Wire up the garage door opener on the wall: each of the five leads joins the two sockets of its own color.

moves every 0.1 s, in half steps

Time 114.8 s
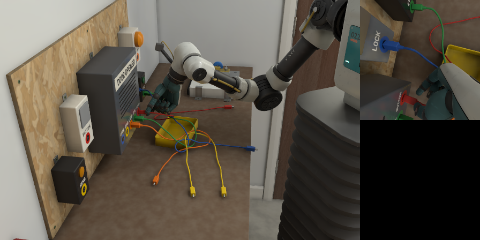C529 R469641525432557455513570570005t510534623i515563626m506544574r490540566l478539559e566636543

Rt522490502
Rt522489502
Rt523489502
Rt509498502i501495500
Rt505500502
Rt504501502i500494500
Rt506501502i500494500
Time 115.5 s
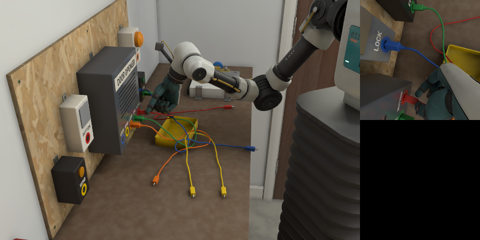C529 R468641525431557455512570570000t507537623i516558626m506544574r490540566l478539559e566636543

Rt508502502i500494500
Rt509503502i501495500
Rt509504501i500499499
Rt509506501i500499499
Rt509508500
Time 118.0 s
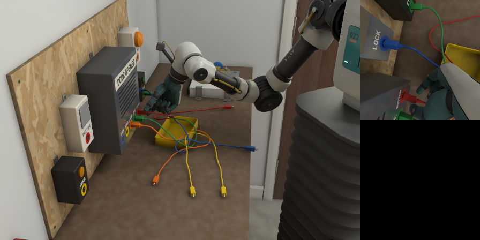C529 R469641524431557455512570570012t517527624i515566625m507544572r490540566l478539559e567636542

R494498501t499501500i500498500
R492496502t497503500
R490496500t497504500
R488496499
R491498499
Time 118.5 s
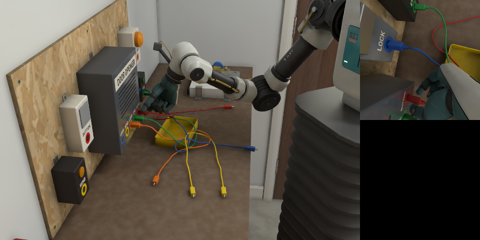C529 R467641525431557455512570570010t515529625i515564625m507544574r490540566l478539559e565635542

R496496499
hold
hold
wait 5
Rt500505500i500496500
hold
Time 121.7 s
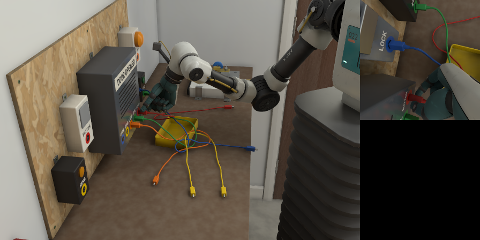C529 R466641525431557455512570570002t516535624i516559625m507545563r490542556l478542551e565635542

R500498500t499500500i500500501r501500500
R500496500t500498500i500502500
Rt501496500i500504500
Rt500494499i499506499m500500502r500499502l500499501
R504494498m500501504r499498506l501497503
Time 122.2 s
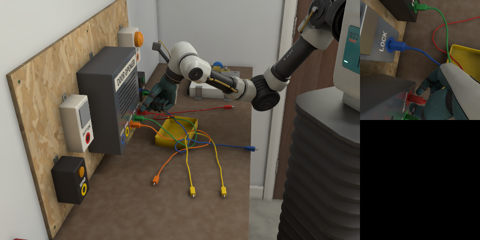C529 R466641525431557455512570570011t516529624i515564625m507545564r491541557l478541552e565635542

R519484504t499497500m500500505l500499504
R535472512500498500500m499498507l500499503
R547458516502484501500r500500502
R550448512502466501500r500500502l500500503
R542444500506448499500m500500502r500500502
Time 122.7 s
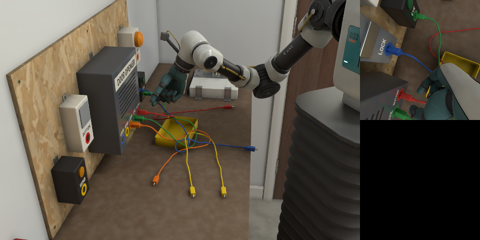C529 R475632528438557446502570572013t515527624i515567625m506543572r490540563l478540557e568631557

R528446488508436496500m500500502r500500502l500500503
R516450480511430495500m500500502r500500502l501500502
R510454478512432494500m500501502
R512454479510442492500l501500501
R514458483508454491500
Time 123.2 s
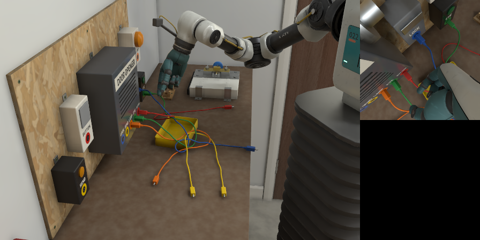C529 R481621523476565428467564569013t515527624i515567625m506544574r490540566l479540559e564612577

R511470491506472495500
R506486495
hold
hold
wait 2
R499498497
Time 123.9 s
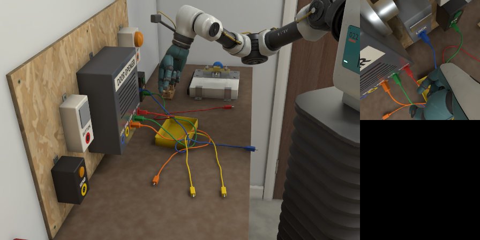C529 R482619522483567427462564567013t515527624i515567625m506544574r490540566l479540559e562609578

hold
R498498496
hold
hold
hold
B500502499
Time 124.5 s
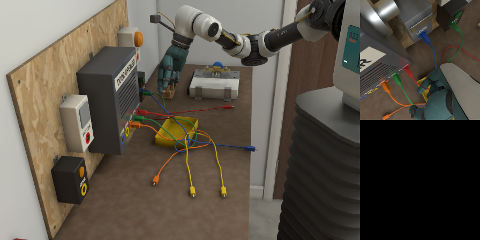C529 R482619522483567427462564567013t515527624i515567625m506544574r490540566l479540559e562610577

B501507496
B503515491
B505524486
B507532481
B508539476
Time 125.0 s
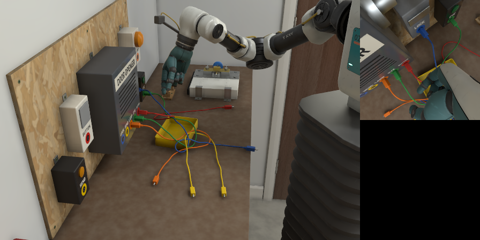C529 R485619519480566428465564568013t515527624i515567625m506544574r490540566l479540559e567611569

B510546472
B511552469
B512557466
B513561463
B515564461
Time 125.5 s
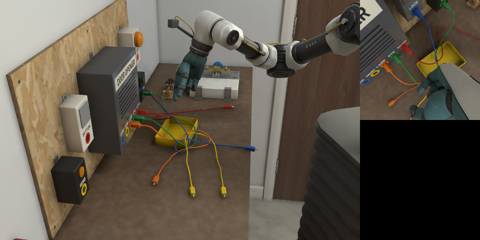C529 R494619506471566431473564572013t515527624i515567625m506544574r490540566l479540559e581610547

B516568459
B516570458
B516571457
B516571457
B516570458
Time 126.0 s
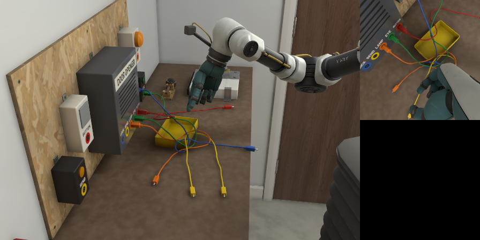C529 R504619488461566436485564576013t515527624i515567625m506544574r490540566l479540559e596610515

B515567459
B514565460
B513562463
B512557466
B511551469
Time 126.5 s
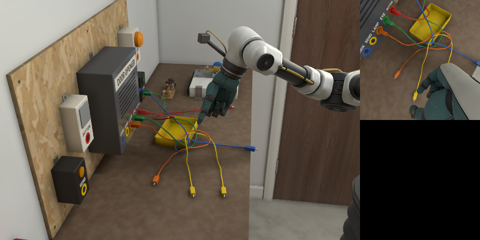C529 R510619470452567442496564577013t515527624i515567625m506544574r490540566l479540559e606610484

B510544473
B508538477
B506531481
B505523486
B503515491
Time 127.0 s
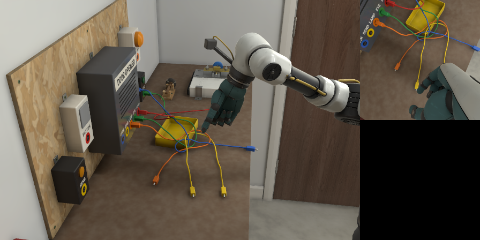C529 R511619460448567447502564577013t515527624i515567625m506544574r490540566l479540559e609609467

B501507496
hold
hold
hold
hold
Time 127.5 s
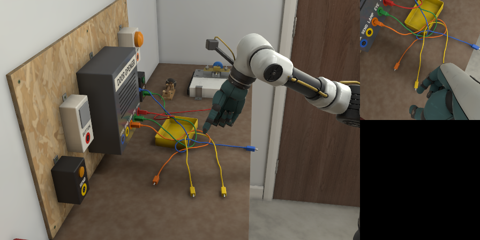C529 R512620460448566447502564577013t515527624i515567625m506544574r490540566l479540559e609610465

hold
hold
hold
hold
R503510502501484498500
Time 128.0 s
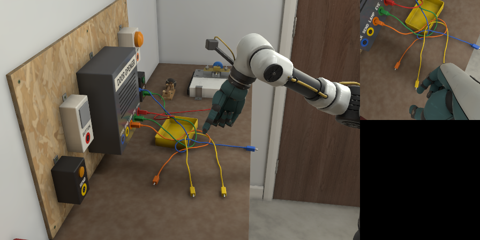C529 R512619459448566447502564577013t515527624i515567625m506544574r490540566l479540559e609610464

R507524507499468497500
R509534511499452497500
R510536514500444500500
R510538514499436504500
R508540513499432509500
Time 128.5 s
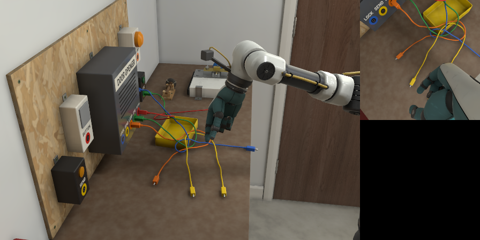C529 R515628461473567430472564572013t515527624i515567625m506544574r490540566l479540559e614604468

R508540513498432513500
R509538511499432519500
R512536511500434524500
R512536511501436530500
R515538510504440537500
